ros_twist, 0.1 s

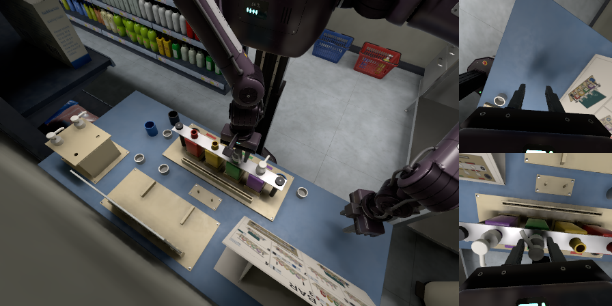R 350 36 136, 0 0 -100, 5 -100 0, 46. L 405 418 97, 0 -1 -100, 97 26 0, 41. Base. Camera 703 129 719, -51 -18 -84, -39 92 4

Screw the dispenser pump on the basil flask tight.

right_twist: {linear: {x: 0.000, y: 0.000, z: 0.000}, angular: {x: 0.00, y: 0.00, z: 0.00}}
right_gripper: {position: 0.006}
left_twist: {linear: {x: 0.000, y: 0.000, z: 0.000}, angular: {x: 0.00, y: 0.00, z: 0.00}}
left_gripper: {position: 0.041}
cmd_vel: {linear: {x: 0.000, y: 0.000}, angular: {z: 0.00}}
